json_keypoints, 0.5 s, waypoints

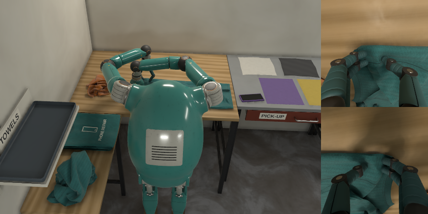R 384 198 820, -1 0 -100, 9 100 0, 31, tips 0 -25 146, 12 24 146, -12 23 146. L 591 158 820, 1 1 -100, -13 -99 -1, 31, tips 0 24 145, 12 -25 146, -12 -22 146. Base. Camera -1245 -33 2074, 77 4 -63, 5 -100 0
{"right": {"points": [385.5, 197.7, 939.8, 381.7, 172.3, 819.9, 386.4, 222.8, 819.8], "thumb": [0.0, -24.7, 145.7], "index": [11.5, 23.7, 146.2], "middle": [-11.5, 22.6, 146.4]}, "left": {"points": [589.6, 157.4, 939.9, 587.8, 133.3, 819.7, 594.5, 183.4, 820.2], "thumb": [0.0, 24.2, 145.3], "index": [11.5, -24.6, 146.1], "middle": [-11.5, -22.3, 146.4]}, "base": [0.0, 0.0, 0.000]}

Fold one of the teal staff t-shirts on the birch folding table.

{"right": {"points": [385.9, 197.9, 937.1, 383.1, 184.5, 817.1, 385.6, 210.7, 817.0], "thumb": [0.0, -16.3, 145.2], "index": [11.5, 16.8, 146.6], "middle": [-11.5, 14.9, 146.5]}, "left": {"points": [590.0, 157.8, 936.1, 589.2, 145.3, 816.1, 592.7, 171.6, 816.2], "thumb": [0.0, 16.1, 145.5], "index": [11.5, -19.0, 147.0], "middle": [-11.5, -14.3, 146.5]}, "base": [0.1, -0.2, 0.000]}
